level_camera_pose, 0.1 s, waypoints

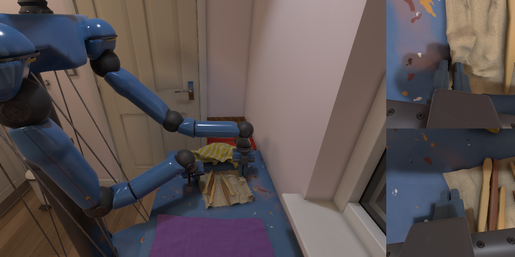R -13 659 722, 17 85 50, 98 -19 -1, 3. L 202 661 734, 0 99 -12, -100 0 6, 10. Base. Camera 1504, -2 48 87, 100 5 0
R497665430517585550598481499003 L551665434500599488400500506010 B500500500

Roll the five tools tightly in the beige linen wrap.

R497662430517585550598481499008 L551665434499599488400500506019
